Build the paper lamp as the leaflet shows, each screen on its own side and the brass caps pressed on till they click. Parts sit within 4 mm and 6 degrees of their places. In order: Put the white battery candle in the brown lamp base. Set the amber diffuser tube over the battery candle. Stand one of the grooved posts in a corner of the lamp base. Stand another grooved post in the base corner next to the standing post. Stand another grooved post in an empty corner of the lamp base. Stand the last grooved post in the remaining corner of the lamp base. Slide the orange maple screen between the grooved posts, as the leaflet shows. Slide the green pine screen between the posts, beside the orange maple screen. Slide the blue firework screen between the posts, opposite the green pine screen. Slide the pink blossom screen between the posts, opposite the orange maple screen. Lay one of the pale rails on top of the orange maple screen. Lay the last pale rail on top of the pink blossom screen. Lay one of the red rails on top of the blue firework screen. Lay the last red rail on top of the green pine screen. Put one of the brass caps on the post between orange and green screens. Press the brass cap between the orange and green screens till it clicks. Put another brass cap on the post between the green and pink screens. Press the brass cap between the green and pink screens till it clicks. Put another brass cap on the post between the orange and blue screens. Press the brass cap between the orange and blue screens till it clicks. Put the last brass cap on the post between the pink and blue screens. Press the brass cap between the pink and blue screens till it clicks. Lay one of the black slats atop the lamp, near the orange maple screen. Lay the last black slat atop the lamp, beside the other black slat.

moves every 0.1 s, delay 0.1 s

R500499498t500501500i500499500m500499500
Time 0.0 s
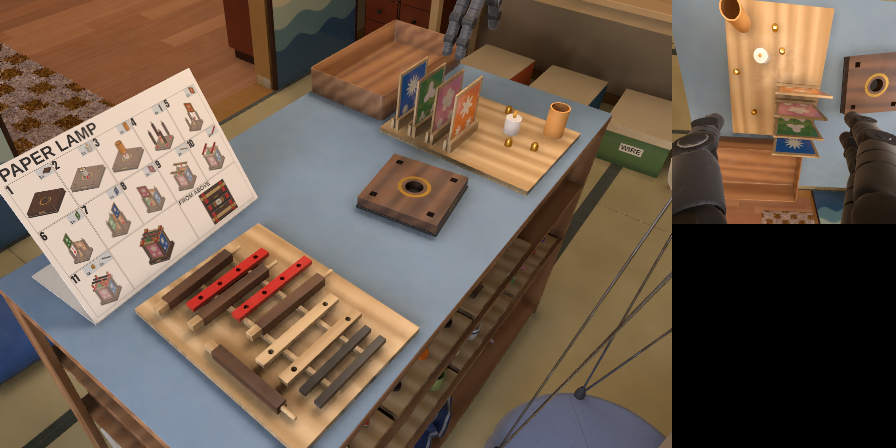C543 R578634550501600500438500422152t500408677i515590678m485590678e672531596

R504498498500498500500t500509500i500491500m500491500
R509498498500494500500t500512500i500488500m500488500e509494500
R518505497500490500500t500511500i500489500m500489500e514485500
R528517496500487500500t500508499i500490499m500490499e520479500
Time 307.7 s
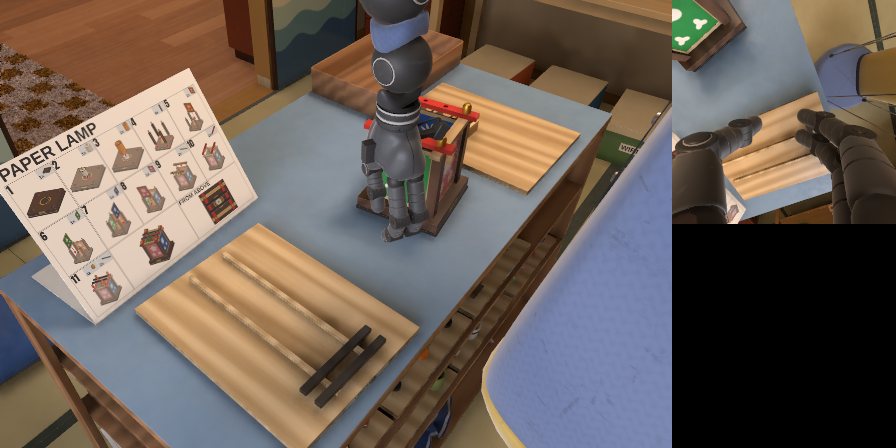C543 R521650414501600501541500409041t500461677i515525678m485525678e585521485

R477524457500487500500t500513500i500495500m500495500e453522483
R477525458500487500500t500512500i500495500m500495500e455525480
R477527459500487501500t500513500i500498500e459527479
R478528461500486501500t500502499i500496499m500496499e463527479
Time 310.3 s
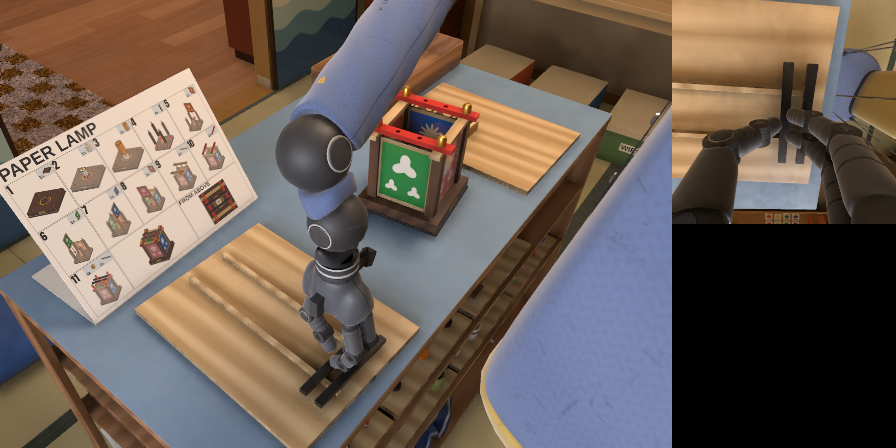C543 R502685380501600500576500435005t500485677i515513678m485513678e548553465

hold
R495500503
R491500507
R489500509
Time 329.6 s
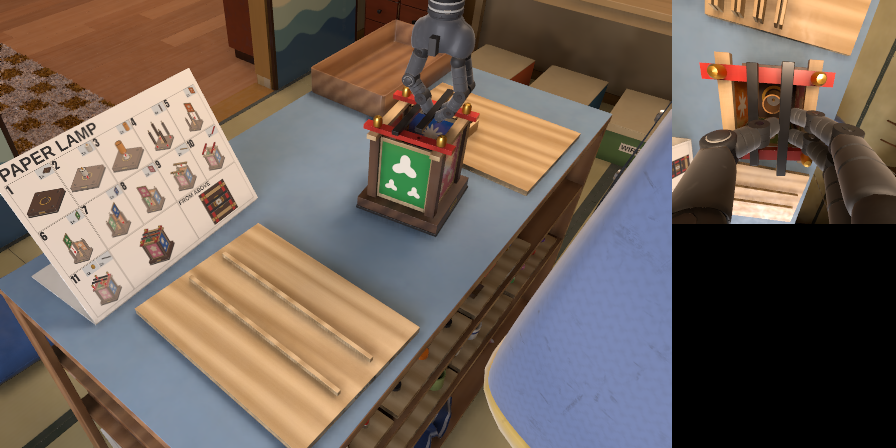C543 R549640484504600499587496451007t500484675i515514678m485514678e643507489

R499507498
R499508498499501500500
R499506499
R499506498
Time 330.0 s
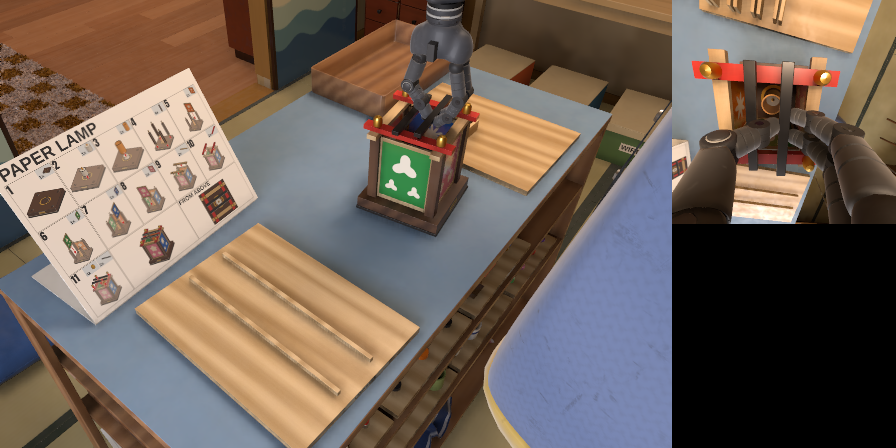C543 R549643484504600497586495450007t500484675i515514678m485514678e642509489

R500506498
R500504498
hold
hold
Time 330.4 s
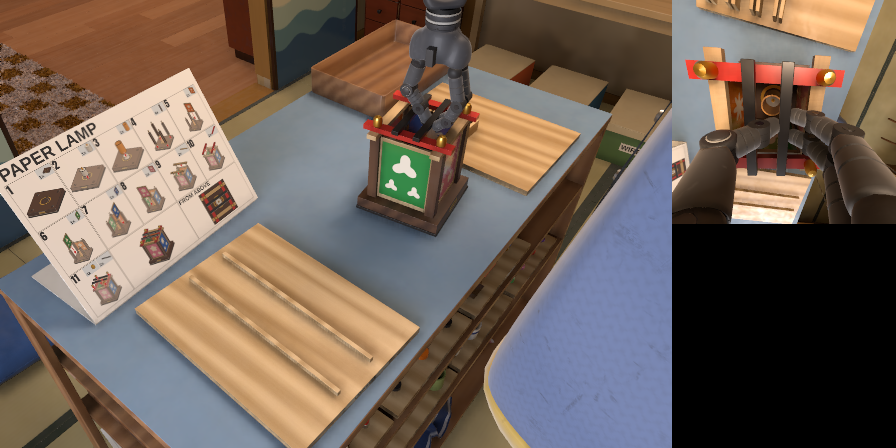C543 R549645484504600497586495450007t500484675i515514678m485514678e642511489

Rt500521491i500481492m500481492
Rt500507498i500493498m500493498
Rt500499500i500501500m500501500
Rt500498500i500502500m500502500
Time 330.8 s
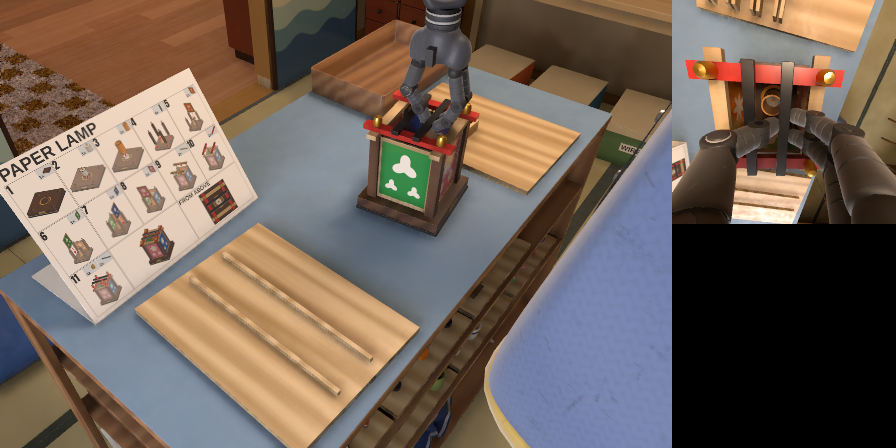C543 R549645484504600497586495450009t500483676i515515678m485515678e641511489

Ri500502500m500502500
hold
Ri500501500m500501500
Rt500499500
R500497498t500499499
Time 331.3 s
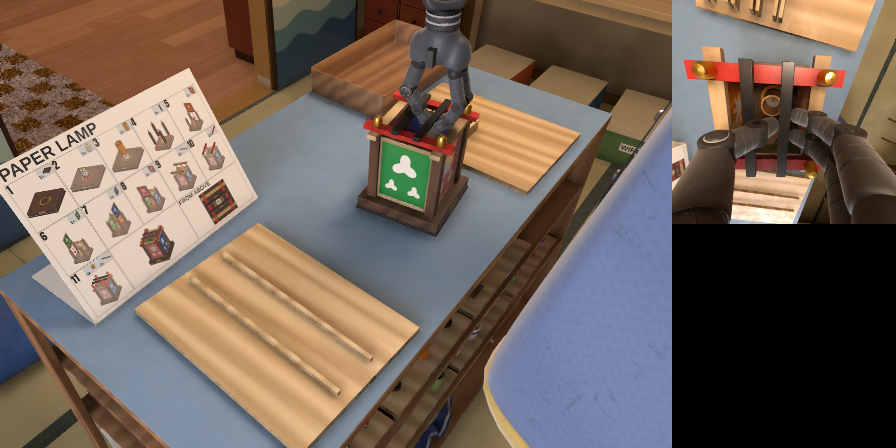C543 R549646484504600497586495450013t500482676i515517678m485517678e642511489

R500489499e501494499
R500480498t500496500i500504500m500504500e503488498
R500472493t500488501i500513500m500513500
R502467486
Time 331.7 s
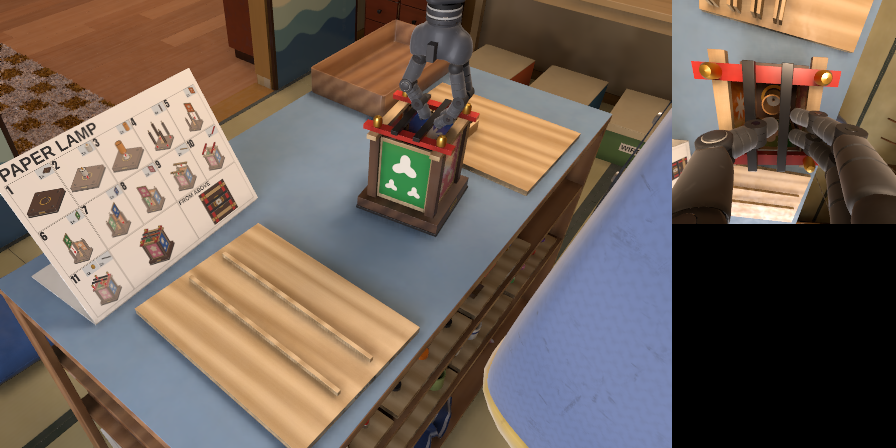C543 R549642484504600497586496450015t500480675i515518678m485518678e642508489

R504462480
R506461476
R506464476t500498500e510482496
R505469479
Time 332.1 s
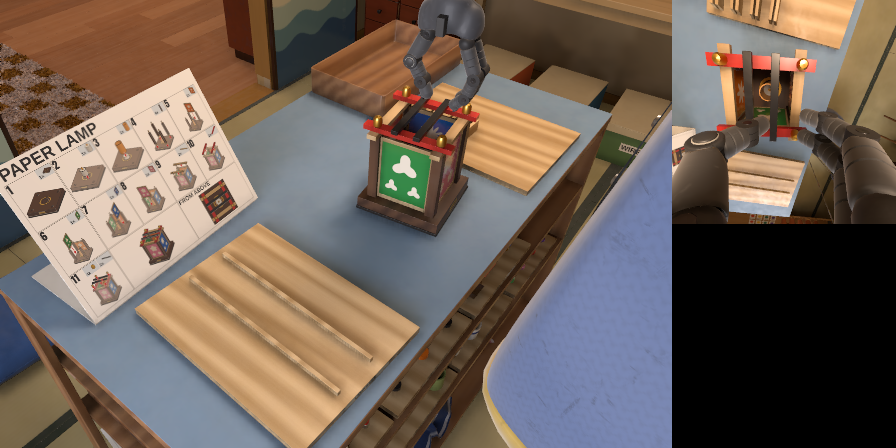C543 R550627477503600498586496450038t500469676i515530678m485530678e647501487

R503476484
R502483488e503486497
R500490493e500489498
Re501495499
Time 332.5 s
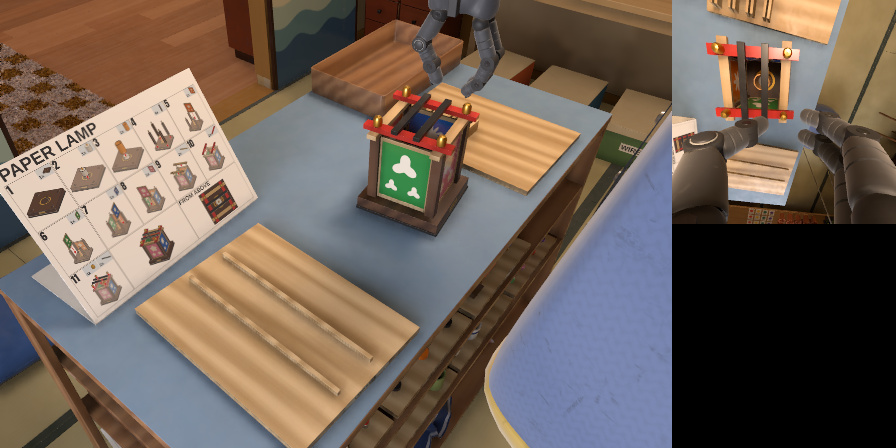C543 R552617470503600498586496450040t500468676i515530678m485530678e649494485

R500499498
hold
hold
hold
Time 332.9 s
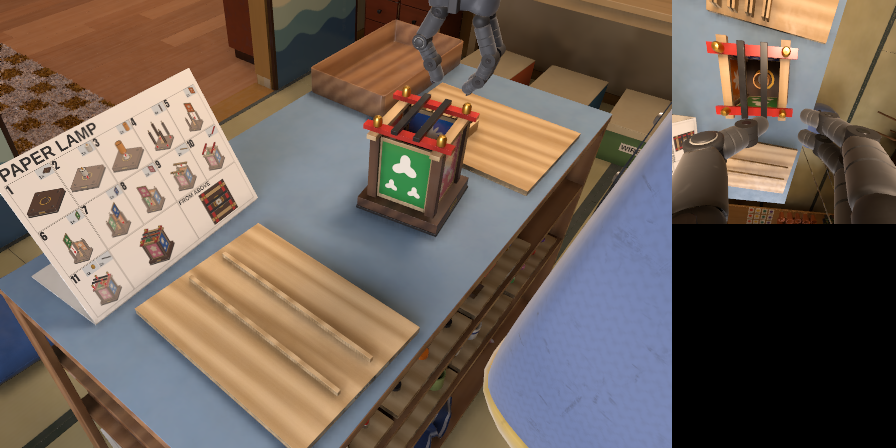C543 R552616470504600497586495450040t500468676i515530678m485530678e649492485

hold
hold
hold
hold
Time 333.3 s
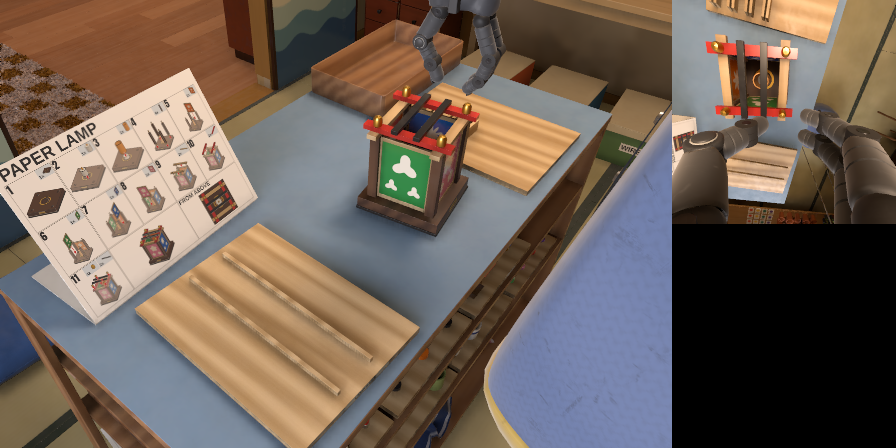C543 R552616470504600497586495450040t500468676i515530678m485530678e649492485

hold
hold
hold
hold
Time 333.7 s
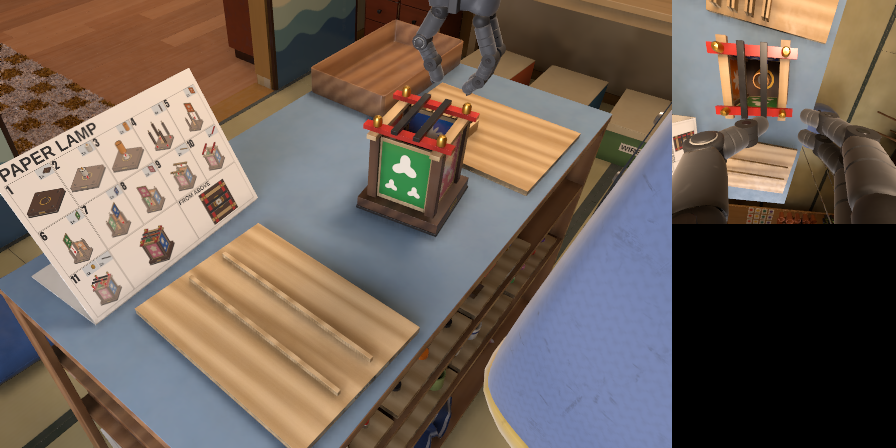C543 R552616470504600497586495450040t500468676i515530678m485530678e649492485

done
